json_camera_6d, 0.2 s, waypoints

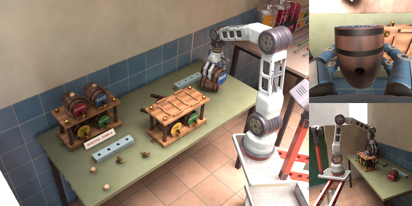R 346 -174 1845, 0 77 63, -76 41 -50, 95, tips 18 -57 147, 18 54 147, -18 54 147, -18 -56 146. Base. Camera 1329, 0 -78 -63
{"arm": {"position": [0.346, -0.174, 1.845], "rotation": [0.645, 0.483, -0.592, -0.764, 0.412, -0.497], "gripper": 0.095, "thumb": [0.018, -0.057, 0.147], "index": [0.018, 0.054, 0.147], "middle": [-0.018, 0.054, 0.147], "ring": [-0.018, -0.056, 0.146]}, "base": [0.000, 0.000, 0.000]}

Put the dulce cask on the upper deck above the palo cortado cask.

{"arm": {"position": [0.298, -0.156, 1.823], "rotation": [0.646, 0.482, -0.592, -0.763, 0.408, -0.501], "gripper": 0.080, "thumb": [0.018, -0.031, 0.147], "index": [0.018, 0.013, 0.142], "middle": [-0.018, 0.013, 0.142], "ring": [-0.018, -0.011, 0.141]}, "base": [0.000, 0.000, 0.000]}
